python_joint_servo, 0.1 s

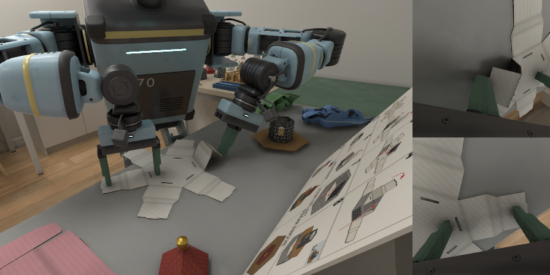R joints 120 37 -95 122 -96 86 -95, 414 -129 15, 0 -2 -100, 2 -100 2, 98. L joints 120 50 -97 128 88 -57 77, 409 101 27, 2 -45 -89, 1 -89 45, 0. Torso joints 316. Base. Camera 919 -150 337, -84 33 -44, 38 93 -1
right.servo_j([2.093, 0.645, -1.663, 2.136, -1.678, 1.508, -1.667])
right.gripper.move(0.098)
left.servo_j([2.089, 0.872, -1.700, 2.226, 1.527, -0.996, 1.343])
left.gripper.move(0.000)
torso.move(0.316)
base.move(0.000, 0.000, 0.000)

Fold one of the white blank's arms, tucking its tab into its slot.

right.servo_j([2.086, 0.628, -1.681, 2.126, -1.691, 1.518, -1.649])
right.gripper.move(0.100)
left.servo_j([2.114, 0.794, -1.724, 2.206, 1.492, -1.079, 1.417])
